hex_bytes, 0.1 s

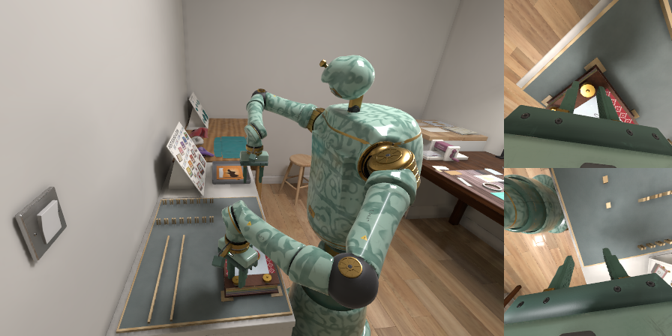R 27 492 947, -1 100 0, -99 -1 -13, 54. L -15 595 526, 0 100 -1, -73 1 69, 34. Base. Camera 1462, 2 42 91, 100 -5 0

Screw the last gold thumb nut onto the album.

80080080080080080081D8008008007F77FAA36FA1800800800
